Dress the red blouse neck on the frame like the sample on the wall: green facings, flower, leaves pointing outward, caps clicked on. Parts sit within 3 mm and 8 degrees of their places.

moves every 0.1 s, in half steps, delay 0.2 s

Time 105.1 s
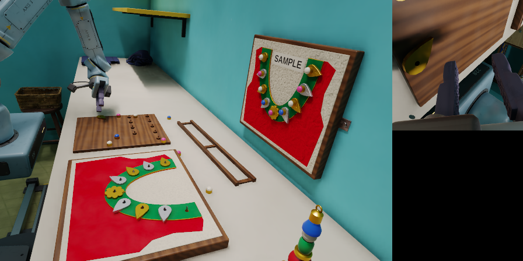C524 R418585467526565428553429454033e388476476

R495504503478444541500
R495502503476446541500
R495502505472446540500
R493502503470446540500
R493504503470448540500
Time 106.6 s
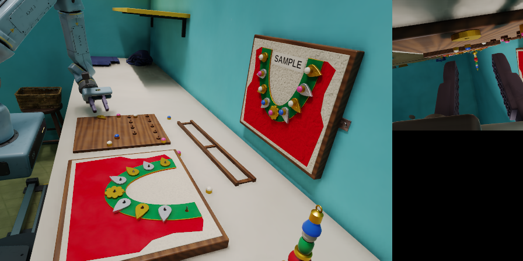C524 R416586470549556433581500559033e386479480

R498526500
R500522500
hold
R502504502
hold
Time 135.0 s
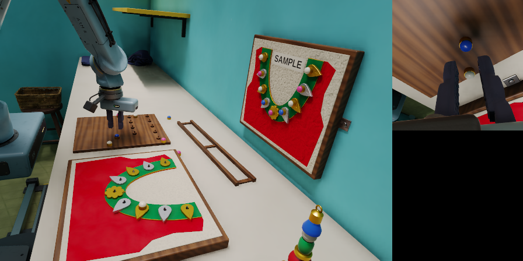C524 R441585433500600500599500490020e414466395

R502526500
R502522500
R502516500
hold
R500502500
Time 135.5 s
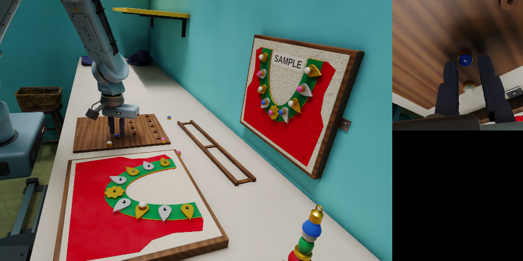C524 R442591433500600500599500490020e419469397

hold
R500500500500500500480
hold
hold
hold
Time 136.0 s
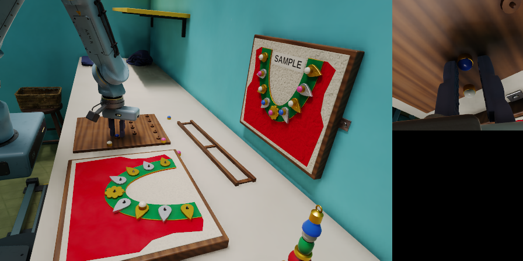C524 R442592433500600500599500490014e419470398

hold
hold
R500492500
R500484498
R503470492
R505460481
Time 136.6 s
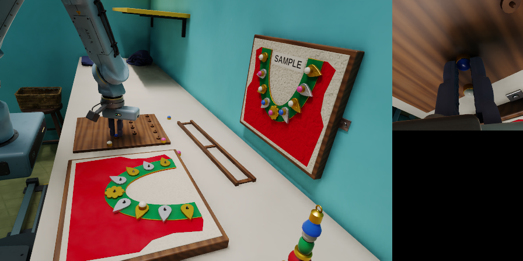C524 R442590433500600500599500490013e418469397

R515464456
R524476431
R531490412
R533498400500502500500
R534500392e482516429
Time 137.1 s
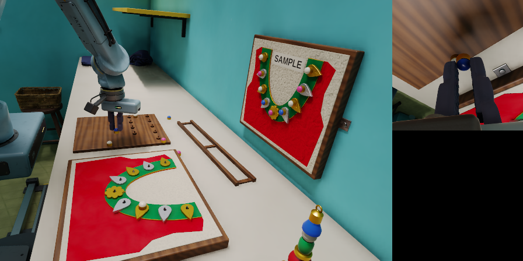C524 R446582422500600500599500490013e410466385

R534500394
R536500394
R535500398500502500500
R536500394
R536500394
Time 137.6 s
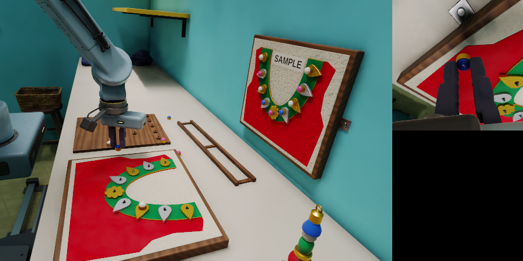C524 R455582393500600500599500489013e405470368

R537498396e490532446
R535500398
R533500400500502500500
R530500409
R522502432
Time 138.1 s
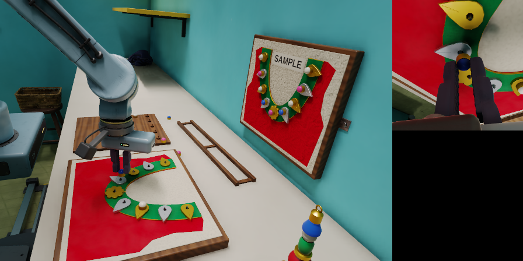C524 R465582365500600501599501488013e403479354

R514504460
R509502483
hold
hold
hold
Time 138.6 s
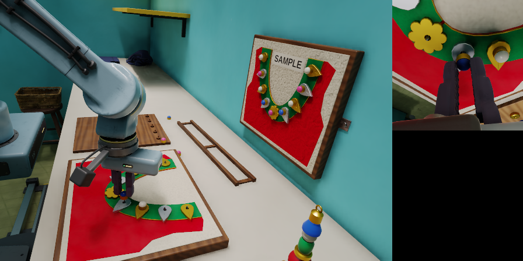C524 R469583352499600501599501487013e403482350

hold
R500504500
R500508500502500500500
R500512500
R500514500
R500516502
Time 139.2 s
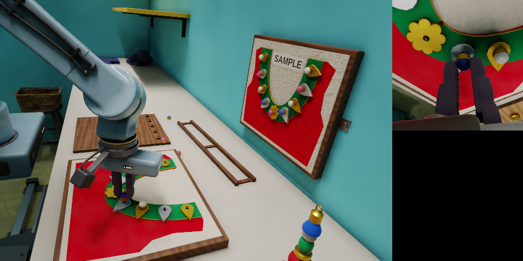C524 R469584352499600501599501487013e404483350

R500518500
R500522500
R498526500
R498526500
R500524500
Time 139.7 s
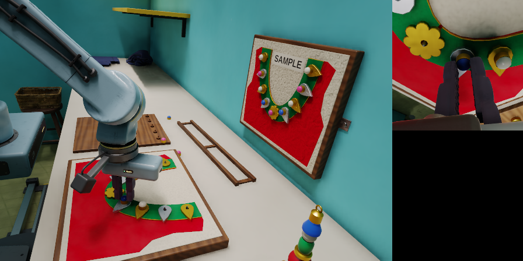C524 R469586352500600501599500487013e404484349

R500514500
R500504500
R500502500
hold
hold
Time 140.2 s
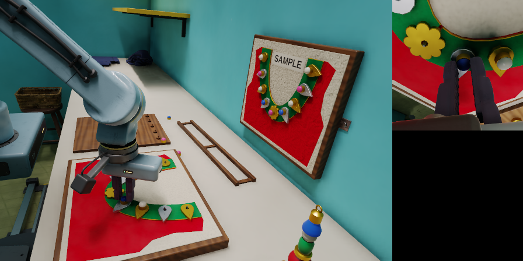C524 R469586352499600501599501487013e404484350

R500500500
R500498500
hold
hold
hold
R500498500500500500510
R500498500500500500507
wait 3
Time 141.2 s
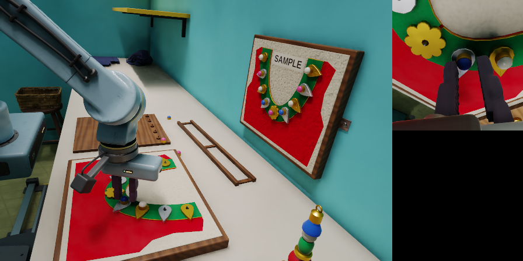C524 R469586352499600501599501487020e404484350

hold
R500494500
R500486502
R500478514e491488505
R500476530500498500500
R500482557500494500500
R503490579500492500500
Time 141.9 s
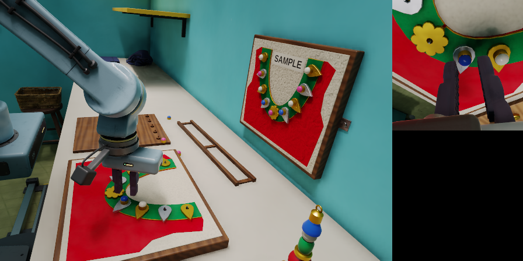C524 R469581355499600501599501487020e403481351

R504496594500490500500
R504500600500490500500
R503502604498490500500e528490541
R503504604498490500500
R503506604500490500500
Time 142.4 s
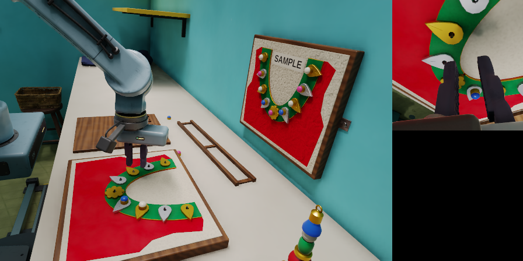C524 R470580380500600501600500496020e409477362

R503504604500490500500
R504504600500490500500
R502508593500492500500
R503516573500494500500
R502522553500494500500
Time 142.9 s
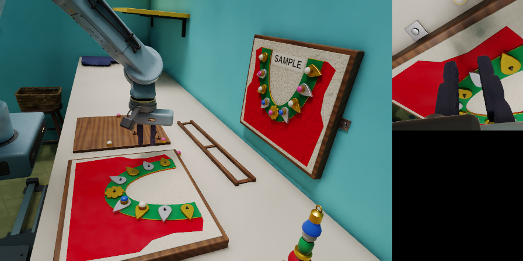C524 R471582407500600500600500505020e418476375

R502524527
R501520510
R500510502
hold
hold
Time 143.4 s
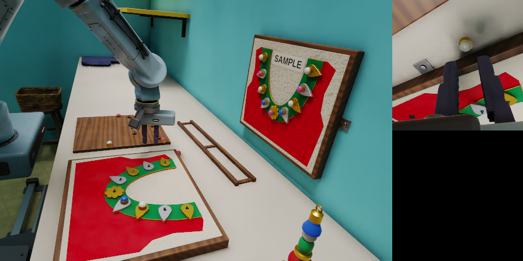C524 R471587415499600500600501508020e423479379

R502512500
R502524500
R502530500e515520494
R500528500500500498500
R502522500
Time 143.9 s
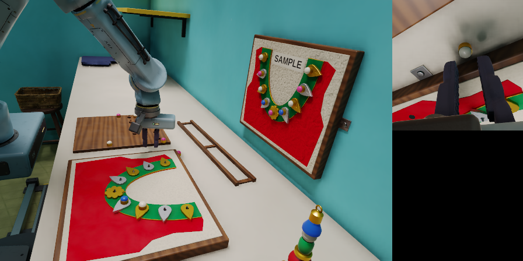C524 R471591415499600500600501508020e425481379

R502516500
R502508500
hold
R500500500
R500500500500500500480
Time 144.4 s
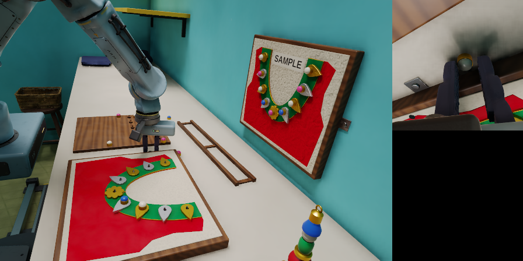C524 R472595415500600500600500508020e427484379

hold
hold
hold
hold
hold
R500492500
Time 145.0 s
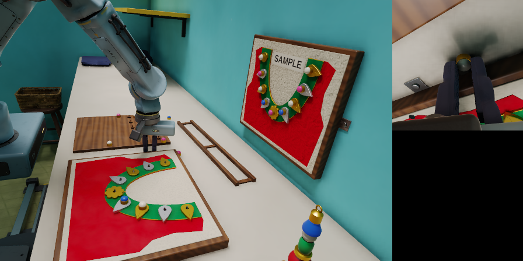C524 R472595415500600500600500508013e427484379

R500482500
R500464498
R503452492
R512452471
R522464447
R533482424
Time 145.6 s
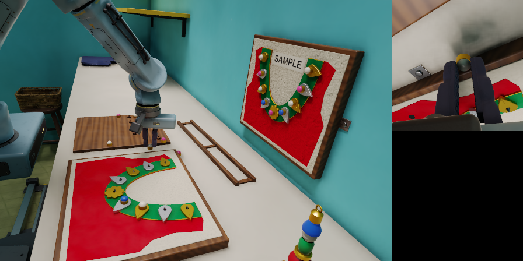C524 R472586413501600500600499508013e422479377

R542492407500502500500
R547500398e498530447
R548500396500502500500e502536448
R547500398
R547500398
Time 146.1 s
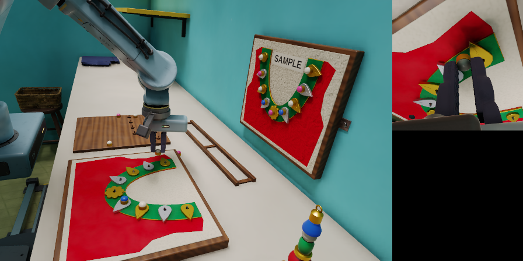C524 R483583390500600500600500507013e420484365

R548500396500502500500
R545500398
R543500403
R539500411
R530502436
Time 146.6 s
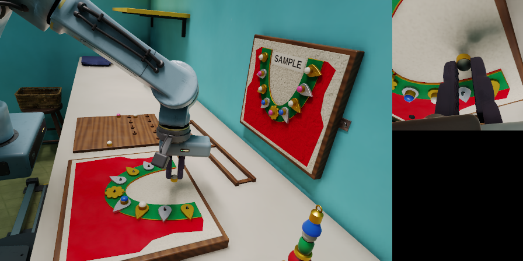C524 R495583362500600501600500505013e422495357

R520504460e508528487
R509502483
R503500494500502500500
hold
hold
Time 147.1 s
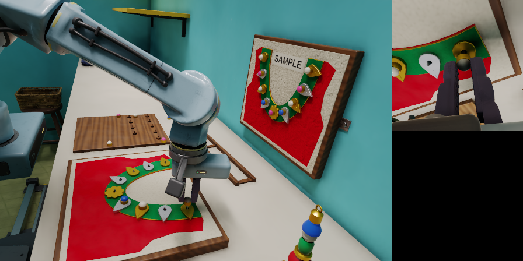C524 R501583350500600500600500505013e424501354

R500506502502500500500
R500510502
R500512502502500500500
R500514500
R500518500
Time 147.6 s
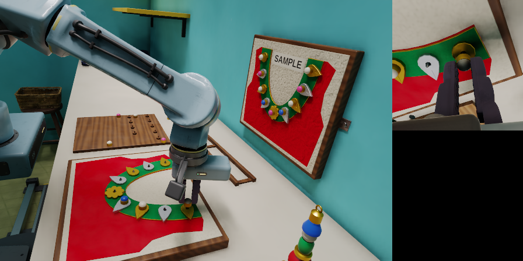C524 R501585350499600501600501504013e425502353

R500520500
R500520500
R500526500
hold
hold
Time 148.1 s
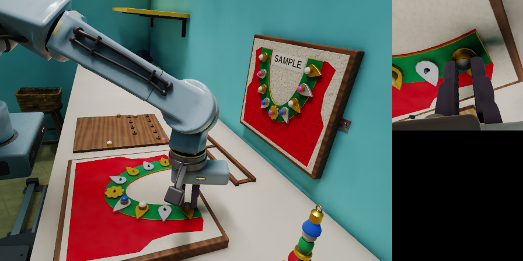C524 R501587350500600501600500504013e425503353

R500516500
R500506500
R500504500
hold
hold
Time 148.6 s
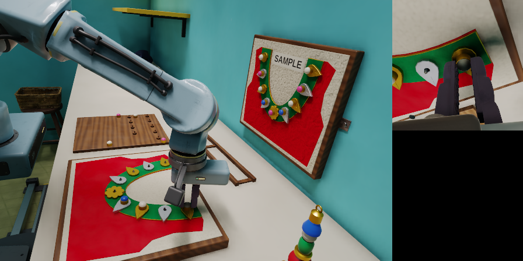C524 R501587350500600501600500505013e425503353

R500500500
R500498500
hold
hold
hold
R500496500
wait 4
R500500500
hold
hold
hold
R500500500500500500510
R500500500500500500507
hold
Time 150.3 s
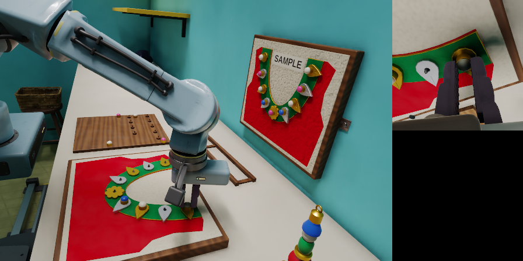C524 R501587350499600502600501505013e425503353

hold
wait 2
R500490500
R500480502
R496470514
R491468531
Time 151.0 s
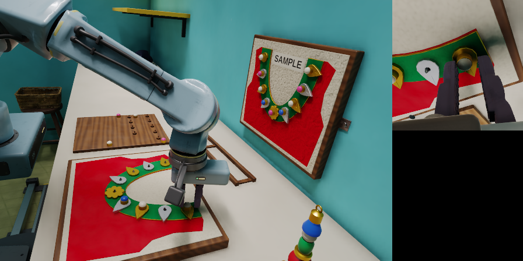C524 R501585350499600502600501505020e425501354

R483474560
R477486586
R471498603498500500500
R470502607498500498500e495464534
R470502609e497468534
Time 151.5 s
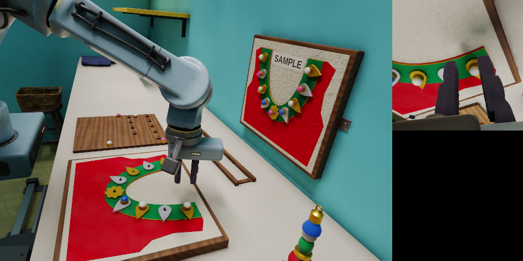C524 R497579365500600501600500505020e422491360

R470502609e502470541
R470504611498500500500e507474546
R470504609
R472502609
R472502609500500498500
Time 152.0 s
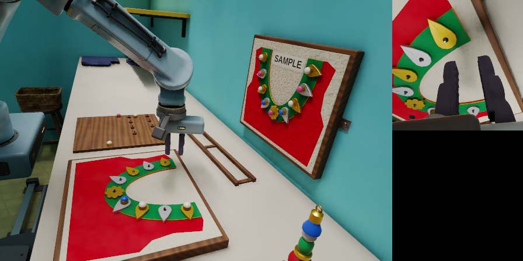C524 R488580395501600500600499505020e423483372

R470502609
R470504609
R476510596498500500500e517496551
R481516576
R489518545
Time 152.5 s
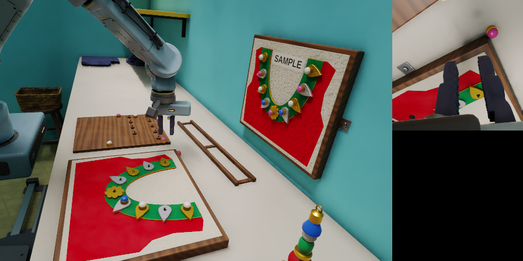C524 R481581424502600499600498505020e427479387

R495516521
R499510506
R500502500500500498500
hold
hold
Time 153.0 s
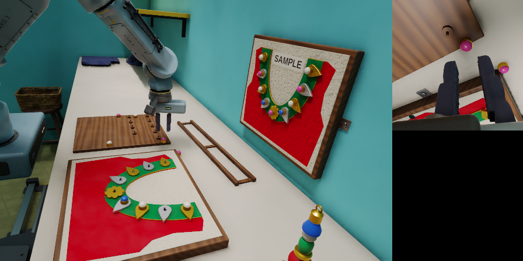C524 R478584433502600499600498505020e429481391

R504512501501500504500
R504522501503500507500
R504528501
R502528500
R502524500
